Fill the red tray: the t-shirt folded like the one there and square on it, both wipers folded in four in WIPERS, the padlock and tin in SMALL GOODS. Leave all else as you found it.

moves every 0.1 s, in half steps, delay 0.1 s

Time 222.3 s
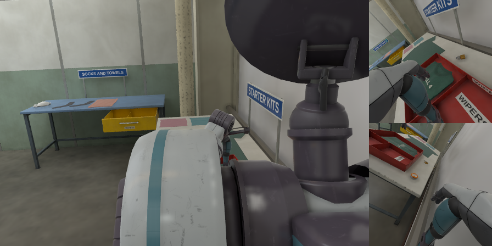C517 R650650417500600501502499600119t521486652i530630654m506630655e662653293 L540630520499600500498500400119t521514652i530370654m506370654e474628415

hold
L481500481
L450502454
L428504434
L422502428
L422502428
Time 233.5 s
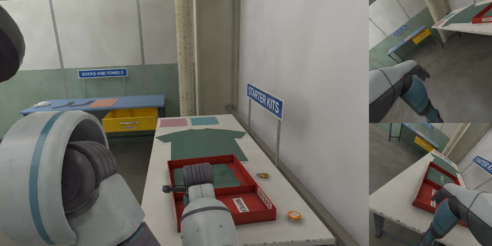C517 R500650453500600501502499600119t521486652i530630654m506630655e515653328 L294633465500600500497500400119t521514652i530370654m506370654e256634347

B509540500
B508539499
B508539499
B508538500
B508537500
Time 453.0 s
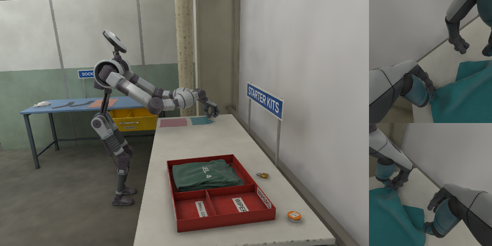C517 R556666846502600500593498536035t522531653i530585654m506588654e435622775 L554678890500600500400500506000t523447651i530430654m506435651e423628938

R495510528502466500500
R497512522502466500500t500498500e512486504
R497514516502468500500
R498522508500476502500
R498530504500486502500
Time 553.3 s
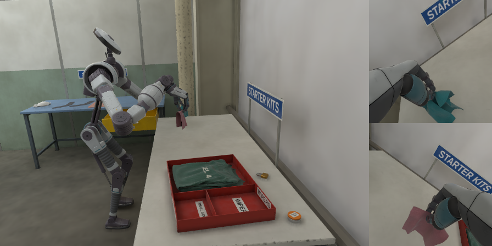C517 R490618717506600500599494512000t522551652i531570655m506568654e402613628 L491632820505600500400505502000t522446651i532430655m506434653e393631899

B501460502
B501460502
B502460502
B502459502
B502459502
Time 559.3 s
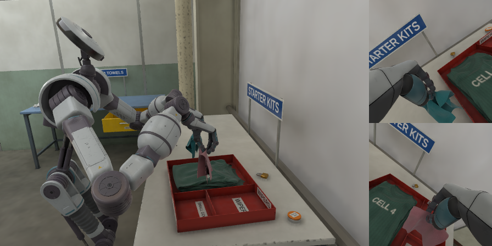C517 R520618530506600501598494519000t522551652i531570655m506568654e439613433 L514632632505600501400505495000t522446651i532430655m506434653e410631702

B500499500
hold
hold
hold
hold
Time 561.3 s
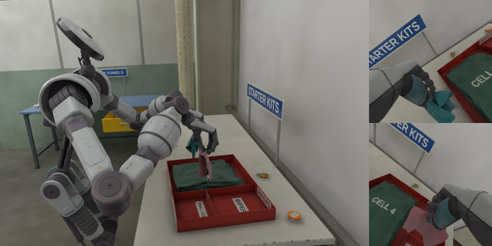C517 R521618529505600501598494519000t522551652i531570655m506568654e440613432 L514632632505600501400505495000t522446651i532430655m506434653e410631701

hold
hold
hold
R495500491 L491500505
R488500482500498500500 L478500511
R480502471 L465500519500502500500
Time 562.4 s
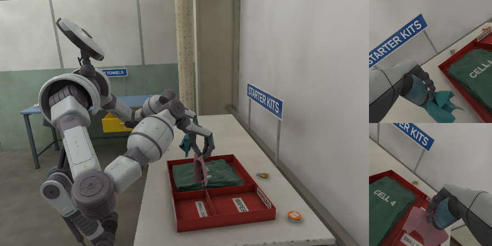C517 R514620519505600501597495522000t522551652i531570655m506568654e428606421 L502632638505600500400505496000t522446651i532430655m506434653e398629709

R483522461500496502500 L455504532500502502500
R485524462500494500500 L457506532
R487530464500494500500 L459506533
R490536468500494502500 L459508535500502502500
R497542477 L461510537
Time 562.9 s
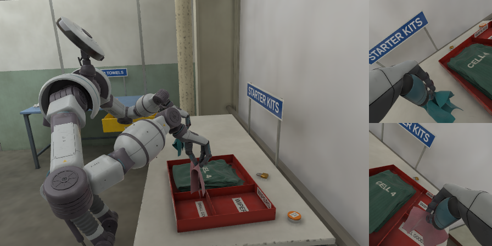C517 R510626509504600501596496527000t522551652i531570655m506568654e415596411 L491634647504600500400504498000t522446651i532430655m506434653e383623718

R504544484500496502500 L465514537500502502500
R507548491499496504500 L471522536499502504500
R509548493 L475530533499502504500
R513546494498498502500 L480538529501502504500
R519542497498496502500 L484542526501502504500
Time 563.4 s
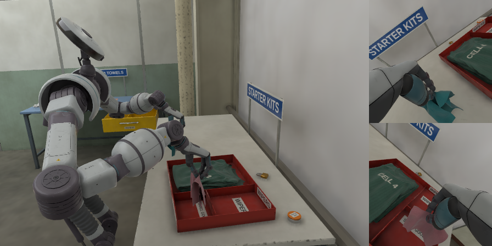C517 R511638505501600501595498530000t522551652i531570655m506568654e410596409 L482638656502600500400502500000t522446651i532430655m506434653e367614726

R528536502 L498546518
R536530505 L513548510
R544524506 L528544504
R545522508 L538538501
R545518508 L542532500500500500500
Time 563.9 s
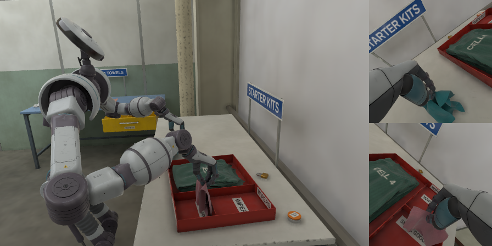C517 R518647505500600500595500532000t522551652i531570655m506568654e414604414 L482650660500600500400500501000t522446651i532430655m506434653e363615725

R542520506 L542532500
R542520506 L542530502
R542522506 L544528502
R542522506 L546526502
R544522506 L548526503
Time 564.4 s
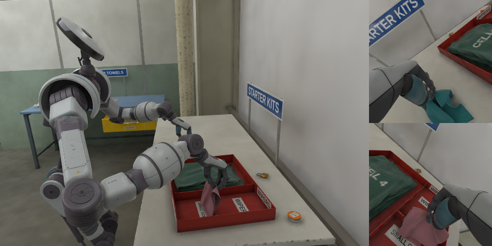C517 R530652507500600500595500532000t522551652i531570655m506568654e421613421 L494659661500600500400500501000t522446651i532430655m506434653e371624719

R544522506 L548524501
R541522508 L548524501
R541522508 L548522503
R542522506 L546524502
R542524506 L548520503
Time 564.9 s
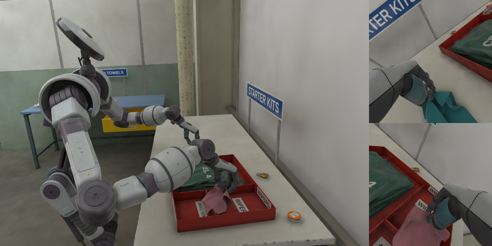C517 R542658509500600500595500532000t522551652i531570655m506568654e428619429 L507665661499600500400499501000t522446651i532430655m506434653e380630713

R542526506 L550520501
R539526507 L550518503
R540526505 L550520503
R539524507 L550518503
R538526505 L550518501
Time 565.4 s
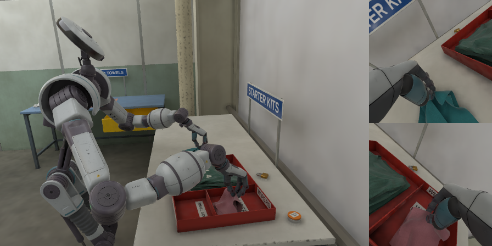C517 R553665511501600500595500532000t522551652i531570655m506568654e434623436 L520671662499600500400499501000t522446651i532430655m506434653e390634707

R538530505 L550518503e537504483
R536528505 L548516501
R527524506 L538514501
R520518503 L528512502
R510510501 L514504502i497519492
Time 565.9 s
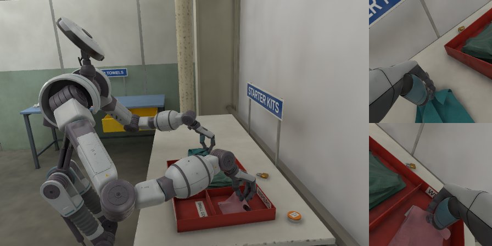C517 R562672512500600500595500532000t522551652i531570655m506568654e440626443 L532675662499600500400499501000t522446651i532430655m506434653e400636702

L504500501
hold
hold
R504504501 L504504501
R508510501 L508508501
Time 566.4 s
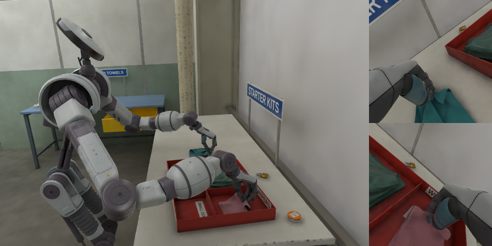C517 R563673512501600500595499532000t522551652i531570655m506568654e440627445 L534676662500600500400500501000t521446651i530430655m506434653e401636701

R510514501 L508508499
R510514501 L508508499i499519492
R506508501t501516494i498487495m500496498 Lt503487495i499513495m500502499
Rt500502499i498496498m500502500 Lt501501500i500504498m500496501
Rt499492502i499503500m500505501 Lt500511502i500497499m500492501
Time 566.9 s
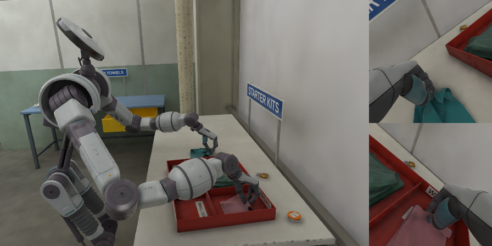C517 R565676513501600500595499532000t522551652i531570655m506568654e442628446 L536678662500600500400500501000t521446651i530430655m506434653e403636700

Rt499490502i500504500m500506501 Lt501513503i500496500m500491502
Rt499490501i500505500 Lt501513502i500495500
Rt500495500i500502500 Lt500506501i500497501m500498501
Rt500499500 Lt500501500
Rt501499500i500501500m500501500 Lt500501500i500499500m500499500
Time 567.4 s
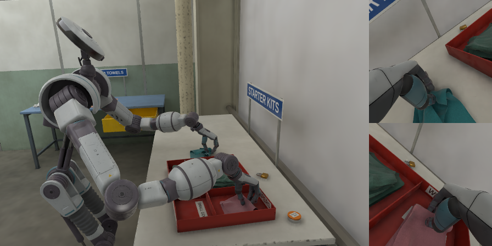C517 R565676512501600500595499532014t521541653i530575654m506575655e441628446 L536678662500600500400500501014t521460653i530425654m506425655e402636700

R504500501t500498500i500503500m500502500 L502500500i500498500m500498500
R508500503t500499500i500502500m500501500 L506500501t500501500i500499500m500499500
R508500503t500496500i500504500m500504500 L506500499t500504500i500496500m500496500
R508500503t500498500i500501500m500502500 L506500499t500501500i500499500m500498500
R506500501t500495500i500505500m500505500 L504500501t500504500i500496500m500495500
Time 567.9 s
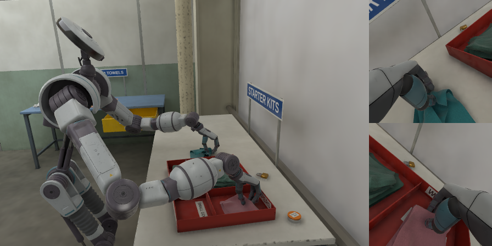C517 R567676513501600500595499532019t521538653i530578654m506578655e442628447 L537678662500600500400500501019t521462653i530423655m506423655e403636700

R506498503t500499500i500501500m500501500 L504500501t500501500i500499500m500499500
R506498503t500496500i500504500m500504500 L504500501t500505500i500496500m500496500
R506500503t500495500i500505500m500505500e508494501 L504500501t500506500i500494500m500495500
R506500501 L504500501
R506498501t500499500i500501500m500501500 L504498499t500501500i500499500m500500499
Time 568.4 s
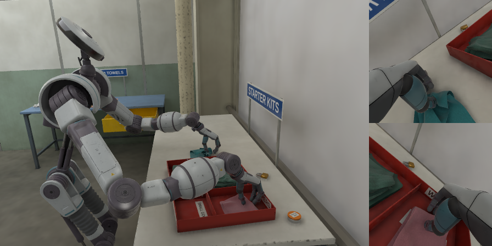C517 R568676514501600500595499532030t521533653i530583654m506583655e444628448 L538678662500600500400500501030t521467653i530417655m506417655e404636699

R504492501t501498500i500502500m500503500 L504490499t500502500i500498500m500498500
R502482500t501496500i500504500m500506500 L506480501t500504500i500496500m500496500
R502466500 L506468501i500496500
R500454500t500497500m500503500 L504458501
R500448500 L500452500
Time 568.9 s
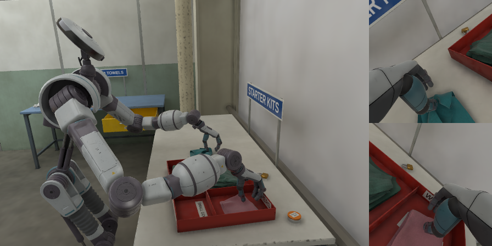C517 R569671514501600500595499532040t522528653i530588654m506589655e445626448 L539673662500600500400500501039t521472653i530412655m506412655e406635700

R500448500m500499500 L498452502
R500450500 L498452500
R500452500 L498456500
R500460500 L496464499
R500472500 L496474499
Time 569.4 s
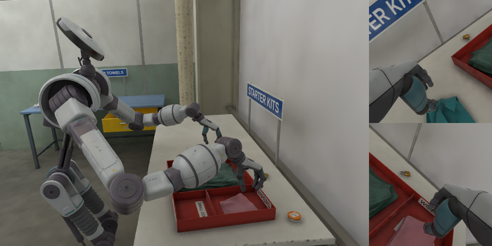C517 R569658514501600500595499532041t521528653i530588654m506588655e447622446 L539661662500600500400500501040t521472653i530412655m506412655e408632702

R500486500 L498486500
hold
L500500500
hold
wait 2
R486496512 L496500499
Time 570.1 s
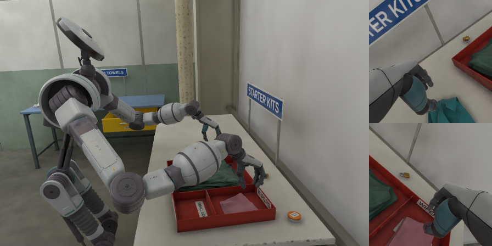C517 R569655514501600500595499532041t521528653i530588654m506588655e448621446 L539658662500600500400500501040t521472653i530412655m506412655e409631702

R470490526 L490498499
R454486542500502500500 L484494498
R440482554 L478492497
R433482561 L478492497
R435484562500502500500 L478494495
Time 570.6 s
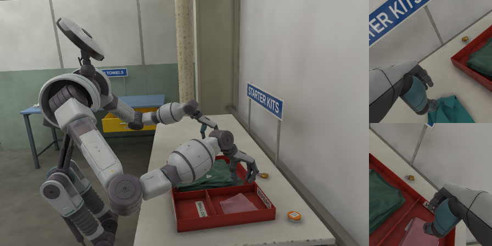C517 R560652522501600500595499531041t521528653i530588654m506588655e446623445 L535657662500600500400500501040t521472653i530412655m506412655e406631704

R437490562e493512505 L478494495
R435494564500502502500e495514509 L478494495
R435498564e496518514 L478492497
R434502566 L478494497500502500500
R436502566 L478494497
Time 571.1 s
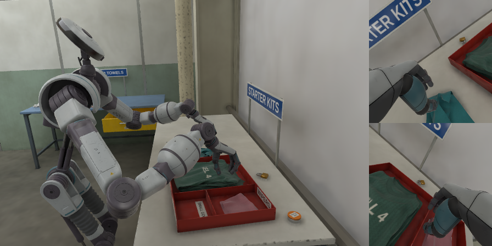C517 R542649538502600500596499529041t521528653i530588654m506588655e443627447 L530655661500600500400500501040t521472653i530412655m506412655e402630706

R436500566500502500500 L478492495
R437502564 L478492495
R437506564 L478494495
R436508566 L478494497
R441508564 L478494497
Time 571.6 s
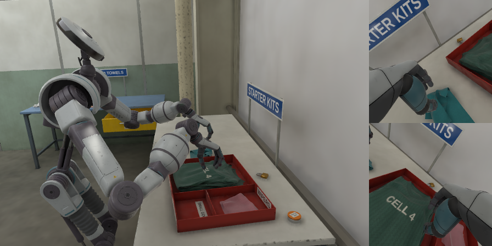C517 R525650555502600500596498528041t521528653i530588654m506588655e442634454 L524653659501600500400501502040t521472653i530412655m506412655e398630708

R452508554 L482494498e488492511
R465506537500502502500 L488496496
R481506520 L494498497
hold
L500500500
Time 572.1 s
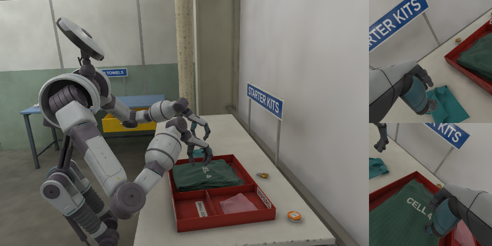C517 R514652568501600500596499527041t521528653i530588654m506588655e442640462 L520652659500600500400500502040t521472653i530412655m506412655e395629710

hold
hold
B500502500
B500505499
B500508499
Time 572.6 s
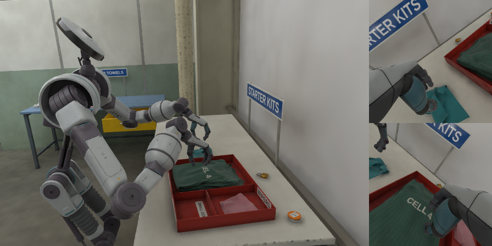C517 R514652568501600500596499527041t521528653i530588654m506588655e442640463 L520652659500600500400500502040t521472653i530412655m506412655e395629710

B501512498
B501515498
R500500502 B501518497
B500521497
B500525497
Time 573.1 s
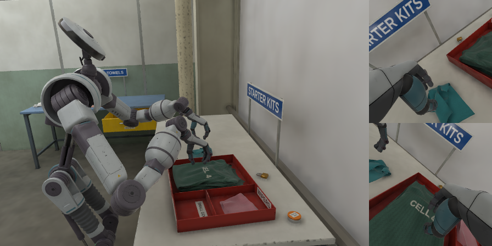C517 R513652573501600500596499527041t521528653i530588654m506588655e441640469 L520652664500600500400500503040t521472653i530412655m506412655e396629717

B501527497
B501529496
B501532495
B502534495
B502536495
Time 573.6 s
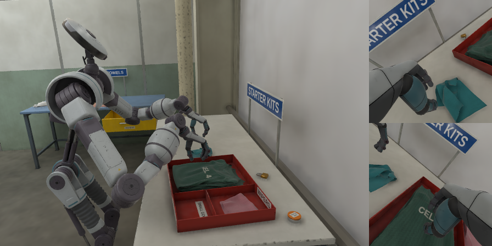C517 R512652586501600500597499525041t521528653i530588654m506588655e438640482 L520652677500600500400500504040t521472653i530412655m506412655e396629731

B501537495
B501538495
B501539494
B502540494
B502540494
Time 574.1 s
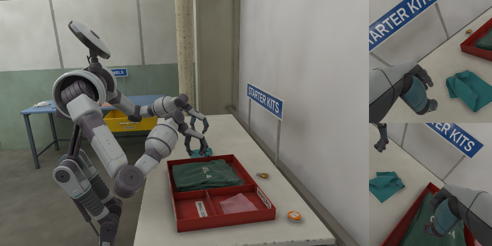C517 R510652602501600500597499523041t521528653i530588654m506588655e435640500 L520652693500600500400500506040t521472653i530412655m506412655e398629750

B502540495
B501540495
B501539494
B501538494
B502537495
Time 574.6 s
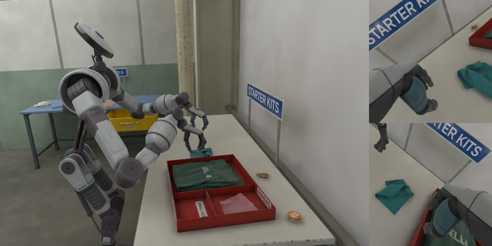C517 R509652619501600500598499522041t521528653i530588654m506588655e431640520 L521652710500600500400500508040t521472653i530412655m506412655e400629770

B502536495
B501534495
R500500500 B501532495
B501530496
B501527496
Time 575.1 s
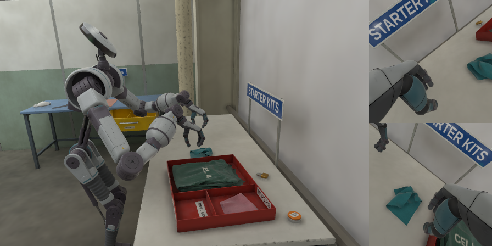C517 R508652636501600500598499520041t521528653i530588654m506588655e429640537 L522652727500600500400500510040t521472653i530412655m506412655e402629788

B501525497
B501522497
B500519498
B500515498
B500512498
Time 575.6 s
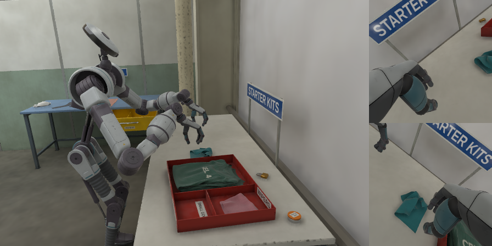C517 R508652647501600500598499518041t521528653i530588654m506588655e427640549 L522652737500600500401500511040t521472653i530412655m506412655e403629800

B501509498
B501505499
hold
hold
hold
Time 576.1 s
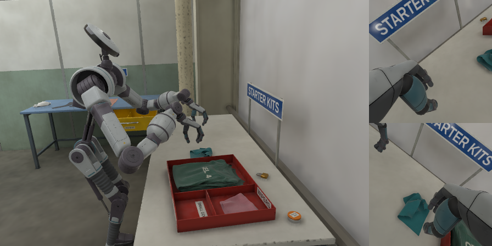C517 R508652651501600500598499518041t521528653i530588654m506588655e427640553 L523652741500600500401500511040t521472653i530412655m506412655e404629804

hold
hold
hold
hold
hold
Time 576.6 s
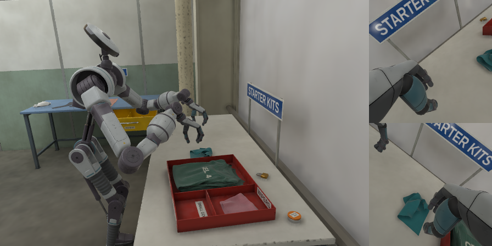C517 R508652650501600500598499518041t521528653i530588654m506588655e427640553 L523652741500600500401500511040t521472653i530412655m506412655e404629804

R502512498t500501500i500499500m500499500
R506526496500502500500t500503500i500498500
R510544494500504500500t500501500i500499500
R514554495500504500500
R512560496500504498500
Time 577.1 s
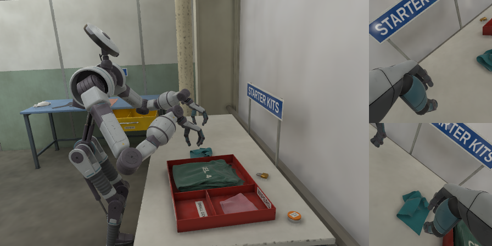C517 R509658650501600500599499516038t522529653i530587654m506587655e425641553 L523652741500600500401500511040t521472653i530412655m506412655e404629804

R508560496500504498500
R504560498500504498500
R502558498e480512499
R500550500500502500500e484508497
R500536498
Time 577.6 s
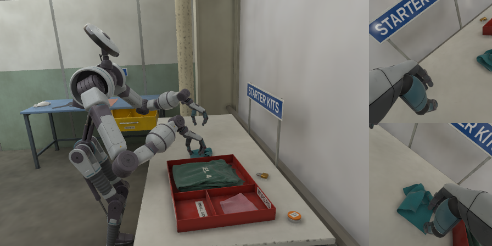C517 R511674649501600500599499513038t522529653i530587654m506587655e419645553 L523652741500600500401500511040t521472653i530412655m506412655e404629804

R500522500
R500514500
R500508500
R500506500
R500506500
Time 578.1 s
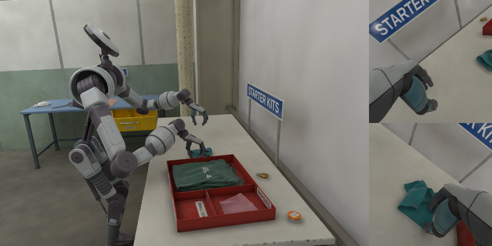C517 R511678649501600500599499513038t521529653i530587654m506587655e417646554 L523652741500600500401500511040t521472653i530412655m506412655e404629804

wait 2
Rt500502500i500498500m500498500
Rt501507499i500495499m500497499
Rt501516497i500490498m500494499
Rt502522495i500486497m500493498
Rt502522493i500486496m500492497
Rt501514496m500494499
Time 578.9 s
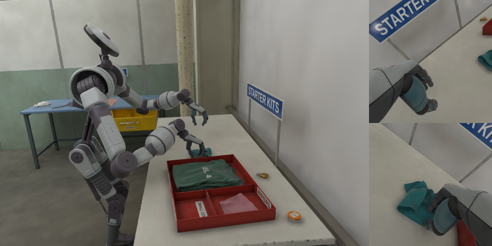C517 R511679649501600500599499513018t522542651i530578653m506581653e417646554 L522652741500600500401500511040t521472653i530412655m506412655e404629804

Rt498484505i500511504m500505503
Rt498482506i500510504m500505503
Rt499491503i500504502m500502501
Rt501507498i500495499m500496499
Rt501513497i500492498m500494499
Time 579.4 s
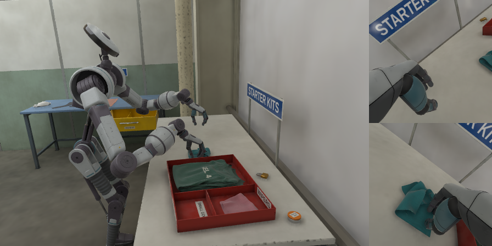C517 R511679649501600500599499513021t522539652i530579654m506581654e417646554 L522652741500600500401500511040t521472653i530412655m506412655e404629804

Rt502518495i500488497m500493498
Rt502518494i500488496m500493498
Rt501515494i500489496m500494498
Rt501514495i499489496m500495499
Ri499488496
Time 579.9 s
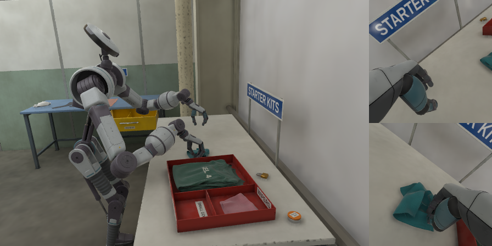C517 R511679649501600500599499513000t523553649i530571652m506572652e417646554 L523652741500600500401500511040t521472653i530412655m506412655e404629804

Rt501514495m500497500
Rt502514494i500486495m500497499
Rt502515494m500496499
Ri500485495
Rt501516494
hold
Rt501517493i499485494m500497499
Ri499484494
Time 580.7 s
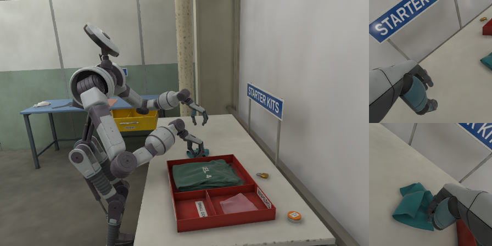C517 R511679649501600500599499513000t523555650i530570653m506566651e417646554 L522652741500600500401500511040t521472653i530412655m506412655e404629804

hold
R500504500t502517493
R500500500m501497499
R498490500
R498478500t502517493i499483494
R500462500
R498456500m500497500
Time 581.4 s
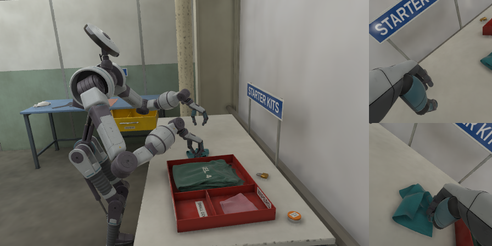C517 R511675649501600500599499513000t521558649i529569654m507564651e417646553 L523652741500600500401500511040t521472653i530412655m506412655e404629804

R496454500t503516493i500484493
R496456500500498498500m500497499
R496454500i500483493
R496456502500498498500e516486493
R496456502t500491504i500501501m499504503
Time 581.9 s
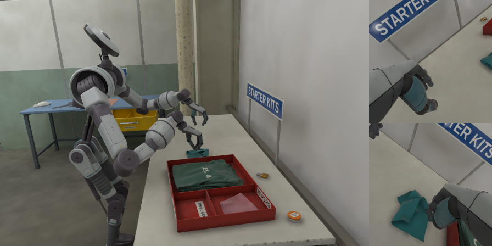C517 R510664649503600500599497514000t521557649i530568654m506564652e420644553 L523652741500600500401500511040t521472653i530412655m506412655e404629804

R494456502500498500500t500494504i500497501m499500503
R494454502500498498500i500496500
R492456502500498498500t501503499i500494498m500499499
R492456502t502515494i499488495m501495497
R494464502t503523491i499484494m501493497
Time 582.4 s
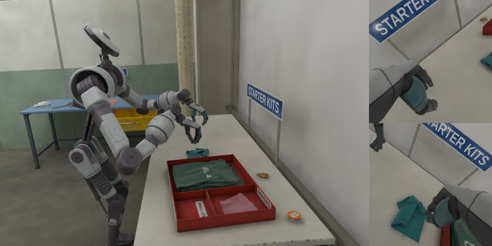C517 R508651649504600500599496516000t521552653i530566654m506564654e424641552 L523652741500600500401500511040t521472653i530412655m506412655e404629804

Rt503517494i499487495m501494498
R500498500500500500500t502509497i499492497m500498499
R500502500t501501499i500498499m500501500
Rt501500500i500499500
R500502500t501500500i501500500m500501501
